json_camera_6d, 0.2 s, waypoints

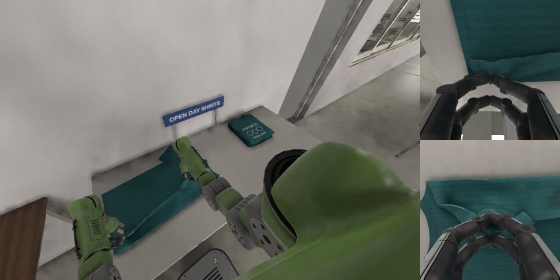R -113 229 865, 11 80 59, -82 41 -40, 0, tips 18 -3 146, 18 5 148, -18 8 144, -18 -7 144. L -439 482 669, 20 86 46, 82 -40 40, 0, tips 18 8 143, 18 -8 143, -18 -5 142, -18 5 142. Base. Head -34 46. Camera 1681, 0 -70 -72
{"right": {"position": [-0.113, 0.229, 0.865], "rotation": [0.558, 0.436, -0.706, -0.822, 0.408, -0.398], "gripper": 0.000, "thumb": [0.018, -0.003, 0.146], "index": [0.018, 0.005, 0.148], "middle": [-0.018, 0.008, 0.144], "ring": [-0.018, -0.007, 0.144]}, "left": {"position": [-0.439, 0.482, 0.669], "rotation": [-0.528, -0.301, 0.794, 0.824, -0.405, 0.395], "gripper": 0.000, "thumb": [0.018, 0.008, 0.143], "index": [0.018, -0.008, 0.143], "middle": [-0.018, -0.005, 0.142], "ring": [-0.018, 0.005, 0.142]}, "base": [0.000, 0.000, 0.000], "head": [-0.601, 0.799]}

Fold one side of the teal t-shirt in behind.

{"right": {"position": [-0.124, 0.235, 0.893], "rotation": [0.559, 0.436, -0.706, -0.821, 0.408, -0.399], "gripper": 0.000, "thumb": [0.018, 0.029, 0.122], "index": [0.018, -0.044, 0.105], "middle": [-0.018, -0.032, 0.114], "ring": [-0.018, 0.033, 0.113]}, "left": {"position": [-0.444, 0.484, 0.682], "rotation": [-0.522, -0.279, 0.806, 0.824, -0.408, 0.392], "gripper": 0.000, "thumb": [0.018, -0.018, 0.126], "index": [0.018, 0.030, 0.115], "middle": [-0.018, 0.030, 0.116], "ring": [-0.018, -0.030, 0.116]}, "base": [0.000, 0.000, 0.000], "head": [-0.601, 0.800]}
